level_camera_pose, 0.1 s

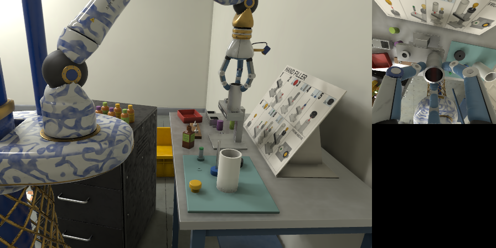R 175 210 944, 0 100 1, -29 1 -96, 39, tips 0 -27 146, 23 13 146, -25 15 147. Base. Camera 1234, 2 35 94, 100 -5 0
R544553486500600501471501404039t500500500i500500500m500500500 B500500500

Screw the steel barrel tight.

R544553486500600501461501408041t500498500i501500500
